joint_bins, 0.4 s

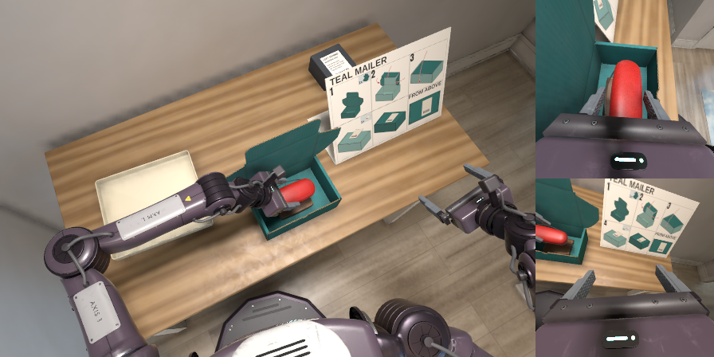R joints 102 138 -63 139 -70 19 -104, 322 -453 302, 75 2 -67, 30 -91 30, 110. L joints 86 24 -95 103 -43 -4 -93, 456 -133 113, 13 -65 -75, -98 -20 0, 69. Torso joints 674. Base. Camera 155 8 1025, 36 -10 -93, -25 -97 0

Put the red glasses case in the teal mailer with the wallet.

128 128 128 128 128 128 128 255 110 114 116 106 146 121 110 149 128 128 128 128
